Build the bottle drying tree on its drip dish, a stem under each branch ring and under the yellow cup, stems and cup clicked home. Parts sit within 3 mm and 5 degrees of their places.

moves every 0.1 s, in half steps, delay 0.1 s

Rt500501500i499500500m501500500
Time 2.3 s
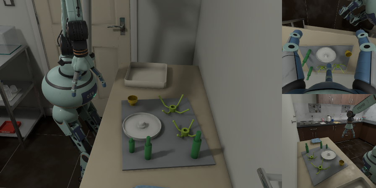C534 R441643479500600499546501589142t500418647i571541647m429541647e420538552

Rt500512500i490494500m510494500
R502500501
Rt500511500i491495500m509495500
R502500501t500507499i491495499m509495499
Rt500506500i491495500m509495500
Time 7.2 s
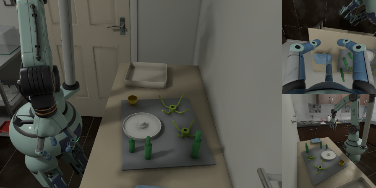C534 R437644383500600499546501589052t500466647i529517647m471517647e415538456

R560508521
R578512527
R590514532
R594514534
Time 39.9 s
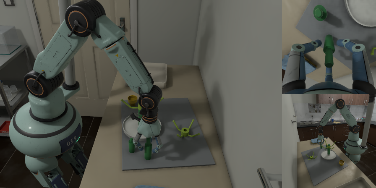C534 R513687427500600500594500533045t500470647i527515647m474515647e459558445

Rt500505500i495498500m504498500
R500502500t500501500i499500500m501500500
Rt500507497i490495496m510495496
Rt500504500i496497500m504498500
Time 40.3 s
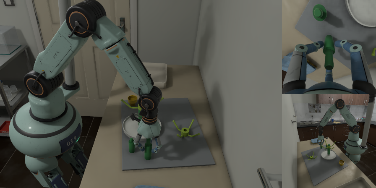C534 R513688427500600500594500533036t500475646i522513647m477513647e460559445

hold
Rt500503499i495497498m504497498
Rt500516492i479488487m520488488
Rt500527484i467481474m533481475
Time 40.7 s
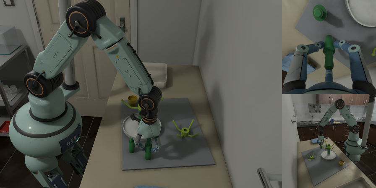C534 R513688427500600500594500533027t500478646i519511646m481511646e460559445

Rt500529482i465480472m534480473
Ri467481473
Ri467481474
Rt500527483
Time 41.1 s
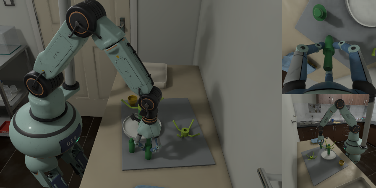C534 R513688427500600500594500533024t500480645i517510644m483510644e460559445

hold
R500498500
R500486500
R500472502
R500450502
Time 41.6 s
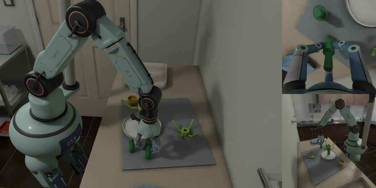C534 R513687427500600500594500533024t500480644i517510644m483510644e459558446

R499430502
R499412506
R499404513
R499400521
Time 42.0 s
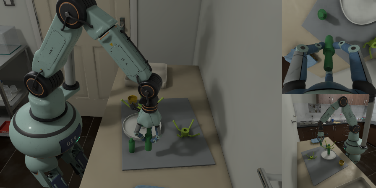C534 R512672428500600500595500533024t500480644i517510644m483510644e451552449

R496404528
R495410538
R494418546
R493430559
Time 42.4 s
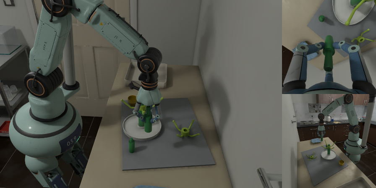C534 R512651434500600500595500533024t500480644i517510644m483510644e439544454

R492444570
R490462580
R487478587
R486496591
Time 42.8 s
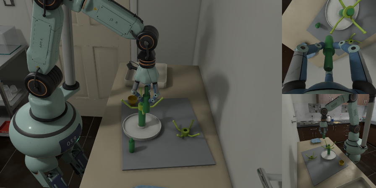C534 R510638449500600499595500532024t500480644i517510644m483510644e430541459

R486508591
R490516580
R492518563
R495514540
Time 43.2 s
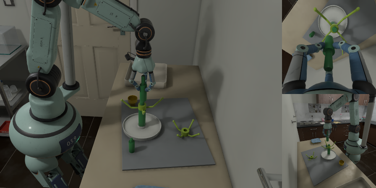C534 R507639468500600499595500532024t500480644i517510644m483510644e428540463

R497510523
R498506511
R499502504
hold
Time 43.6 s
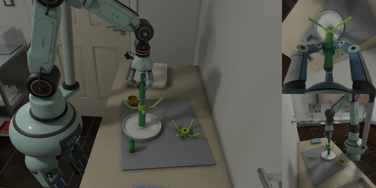C534 R506641475500600500595500532024t500480644i517510644m483510644e429540464

hold
hold
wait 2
R500508502498500500500
R503516503496500501500
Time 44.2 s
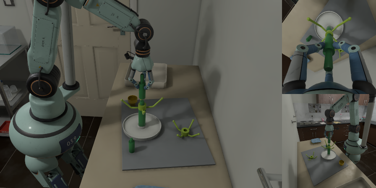C534 R506641475500600500595500533024t500480644i517510644m483510644e429540464

R503518503496500501500
R500518502
R500520500
R500520498
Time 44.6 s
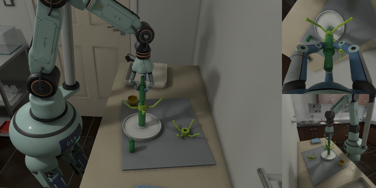C534 R507645476500600498595501533024t500480644i517510644m483510644e431541465

R500524498
R500526500
R500516500
hold
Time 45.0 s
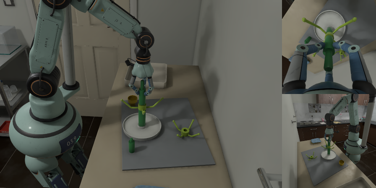C534 R507650475500600498595501533024t500480644i517510644m483510644e434542465

hold
hold
R500508500
R500512500
R500518500
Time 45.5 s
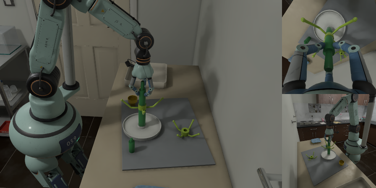C534 R507651475500600498595501533024t500480644i517510644m483510644e434542465

R500522500
R500522500
hold
R500514500
R500506500
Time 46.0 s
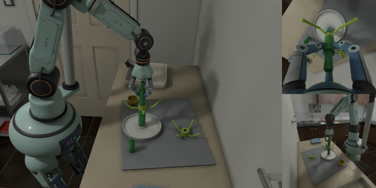C534 R507651475500600498595500533023t500480644i516510644m483510644e435542465

R500500500
R500494500
R500494500
R500494500
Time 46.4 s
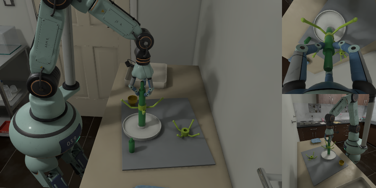C534 R506651475500600498595501533024t500480644i517510644m483510644e434542465

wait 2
R500496500t500515493i481489489m519489489
R500498500t500501500i499500500m501500500
Rt500498500i502501500m498501500
R500500500t500496500i503502500m497502500
Ri503502499m497502499
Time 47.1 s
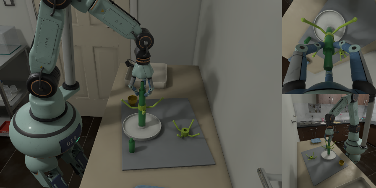C534 R507651475500600498595501533029t500477645i519511645m481511645e434542465

Ri502501500m498501500
R500498500t500499500i503502500m497502500
R500488500t500497501i504502501m496502501
R500472500t500496502i504502502m496502502
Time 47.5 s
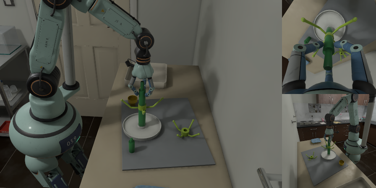C534 R507650475500600498595501533034t500475645i521513645m478513645e434542465

R500450500t500496502i504502502
R500432500t500492501i507504501m493504501
R506422499500504500500
R514422497500510500500i505503500
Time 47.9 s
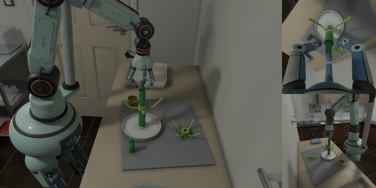C534 R507638475500600498595501532047t500468647i527516646m473516646e429540464

R525442494500514502500
R541470492500514502500
R557504489500518500500
R567532486500522500500
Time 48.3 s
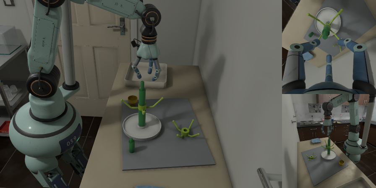C534 R514627474499600498598501522055t500465647i531518646m469518646e430540464

R570552484500524500500
R572566483500526498500
R570576484500528498500
R566580485500528498500
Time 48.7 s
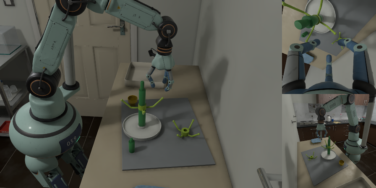C534 R529640470499600499600501503055t500465647i531518646m469518646e446547465

R565584487501528498500
R561586488501528498500
R558588486500530498500
R558592486499530496500
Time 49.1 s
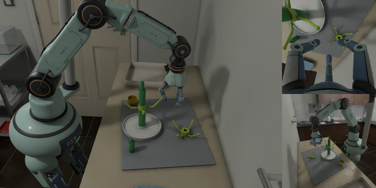C534 R543658467498600500598501482055t500465647i531518646m469518646e462558464

R556592487499528496500
R553590488501528498500
R543578492501522498500
R532562495500514498500
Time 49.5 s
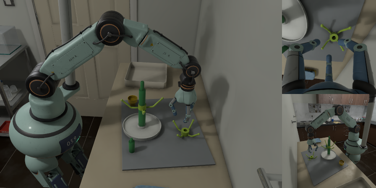C534 R555678464499600500592501461055t500465647i531518646m469518646e477573463

R519540495500508498500
R512524497
R506510499
R502504500500500498500
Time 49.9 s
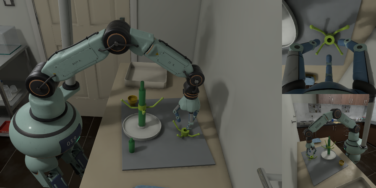C534 R559686464499600500590501457055t500465647i531518646m469518646e482581463

hold
R500500500
hold
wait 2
R500512502
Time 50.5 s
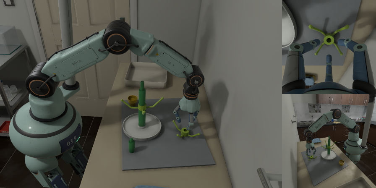C534 R559686464500600500590500456055t500465647i531518646m469518646e482582463

R500526502
R500540502
R500548500
R500540500
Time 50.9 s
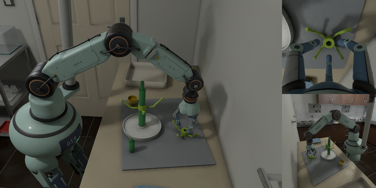C534 R559692464500600500590500457055t500465647i531518646m469518646e484584463

R500526500t500505500i496498500m504498500
R500514500
R500508500t500505500i496498500m504498500
R500504500t500505500i496498500m504498500
